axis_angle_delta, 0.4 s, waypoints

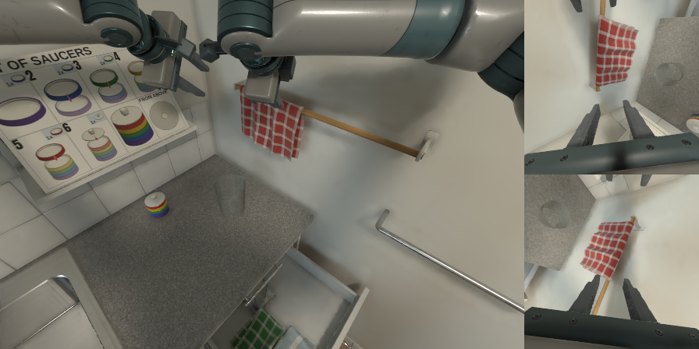R 663 66 1453, 76 -11 -64, 63 -10 77, 51. L 691 269 1454, 76 -10 -64, -63 9 -77, 51. Base. Head 10 42. Camera 138 17 1671, 73 13 -67, 17 -99 0

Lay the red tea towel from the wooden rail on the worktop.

right position: 8.1 -2.5 -4.4; rotation: 0.22 0.62 -0.75 29.2
left position: 15.4 -5.4 -4.5; rotation: 0.21 0.62 -0.76 29.4
base: 0.0 0.0 0.0
head: -0.1 0.0
